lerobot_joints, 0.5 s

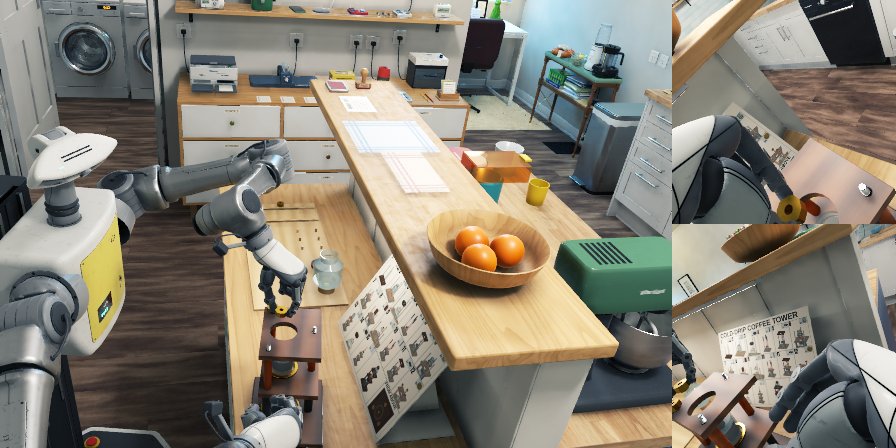R joints 20 69 3 88 -53 78 -169, 524 -361 1090, -29 82 -50, 94 33 0, 19, tips 16 33 134, 25 69 135, 6 68 135, -11 69 131. L joints 102 32 -66 118 72 -92 91, 530 -117 1113, -1 1 -100, -96 29 1, 9, tips 16 -32 135, 17 -68 136, 7 -48 68, -11 -47 60. Torso joints 641. Base. Camera 591 -1080 1888, 3 86 -50, 100 1 8
{"right_j1.pos": 20.1, "right_j2.pos": 69.1, "right_j3.pos": 3.0, "right_j4.pos": 88.1, "right_j5.pos": -52.6, "right_j6.pos": 77.5, "right_j7.pos": -168.9, "right_grip.pos": 18, "right_thumb_x.pos": 15.7, "right_thumb_y.pos": 33.1, "right_thumb_z.pos": 134.1, "right_index_x.pos": 24.8, "right_index_y.pos": 68.6, "right_index_z.pos": 135.5, "right_middle_x.pos": 6.5, "right_middle_y.pos": 68.2, "right_middle_z.pos": 134.9, "right_ring_x.pos": -11.3, "right_ring_y.pos": 69.3, "right_ring_z.pos": 131.4, "left_j1.pos": 102.5, "left_j2.pos": 31.7, "left_j3.pos": -65.8, "left_j4.pos": 118.2, "left_j5.pos": 72.0, "left_j6.pos": -92.4, "left_j7.pos": 90.9, "left_grip.pos": 9, "left_thumb_x.pos": 15.5, "left_thumb_y.pos": -32.5, "left_thumb_z.pos": 134.5, "left_index_x.pos": 17.2, "left_index_y.pos": -68.0, "left_index_z.pos": 135.8, "left_middle_x.pos": 7.2, "left_middle_y.pos": -48.3, "left_middle_z.pos": 68.0, "left_ring_x.pos": -10.7, "left_ring_y.pos": -47.0, "left_ring_z.pos": 60.2, "t1.pos": 641.2, "forward.pos": 0.0, "left.pos": 0.0, "turn_left.pos": 0.0}

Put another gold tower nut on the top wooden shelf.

{"right_j1.pos": 20.2, "right_j2.pos": 69.1, "right_j3.pos": 3.0, "right_j4.pos": 88.3, "right_j5.pos": -52.7, "right_j6.pos": 77.4, "right_j7.pos": -168.8, "right_grip.pos": 19, "right_thumb_x.pos": 16.0, "right_thumb_y.pos": 32.8, "right_thumb_z.pos": 134.2, "right_index_x.pos": 24.6, "right_index_y.pos": 68.5, "right_index_z.pos": 135.7, "right_middle_x.pos": 6.5, "right_middle_y.pos": 68.4, "right_middle_z.pos": 135.0, "right_ring_x.pos": -11.3, "right_ring_y.pos": 69.4, "right_ring_z.pos": 131.4, "left_j1.pos": 104.7, "left_j2.pos": 23.5, "left_j3.pos": -68.0, "left_j4.pos": 113.7, "left_j5.pos": 69.5, "left_j6.pos": -90.6, "left_j7.pos": 93.0, "left_grip.pos": 0, "left_thumb_x.pos": 16.5, "left_thumb_y.pos": -48.4, "left_thumb_z.pos": 130.5, "left_index_x.pos": 19.3, "left_index_y.pos": -52.0, "left_index_z.pos": 130.7, "left_middle_x.pos": 7.2, "left_middle_y.pos": -48.3, "left_middle_z.pos": 68.0, "left_ring_x.pos": -10.7, "left_ring_y.pos": -47.0, "left_ring_z.pos": 60.2, "t1.pos": 641.0, "forward.pos": 0.0, "left.pos": 0.0, "turn_left.pos": 0.0}
